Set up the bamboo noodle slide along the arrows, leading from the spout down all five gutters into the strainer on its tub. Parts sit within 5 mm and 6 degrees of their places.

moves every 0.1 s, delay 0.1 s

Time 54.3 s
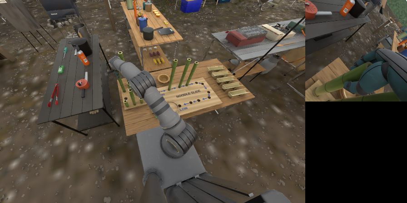C559 R428645401500600500457500590023t513521604i518557605m504556605e488577318 E483559

Rt500510498i500493498m500496499
hold
hold
R501491500
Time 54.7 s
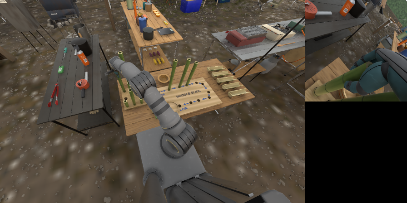C559 R428645401500600500457500590021t513522604i518556605m503556605e488577318 E483559

R501482500
R501471500t500511497
R502465498t501513497i499491498m500494498
R503456495t501514496
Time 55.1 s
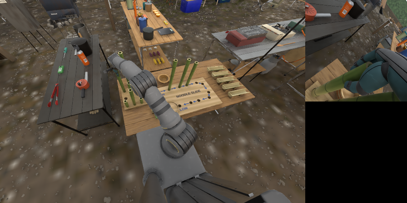C559 R428639401500600500457500590021t513522604i518556605m503556605e489575318 E483559

R504449490501501500500t501516495i499490497
R506442485m501494498
R509438482501502501500
R513436481501502501500i500490497
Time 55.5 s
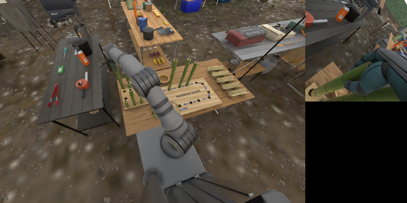C559 R429625398500600501457499590020t513523604i518556605m503556605e491568314 E483559

R517438483
R520445487501502500500
R524454492
R529466499
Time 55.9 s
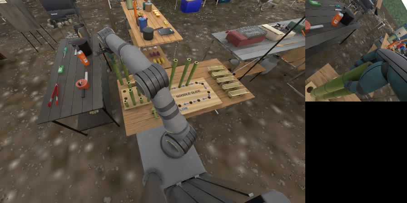C559 R435602392499600502459497591020t513523604i518556605m503556605e497559307 E483559

R535477505500501501500
R543490510500502501500
R548500513501502501500
R548512515
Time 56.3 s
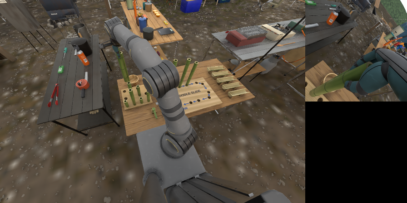C559 R445595393498600503461497592020t513523604i518556605m503556605e503554304 E483559

R544522516501501500500
R536531517
R528535517501502500500
R520532514
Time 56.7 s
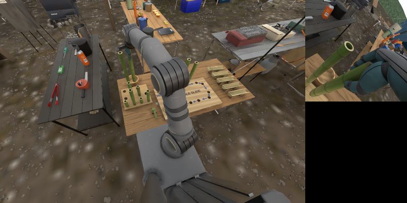C559 R462603397498600504462496592020t513523604i518556605m503556605e509551302 E483559

R514526511
R509515506
R504507503
hold
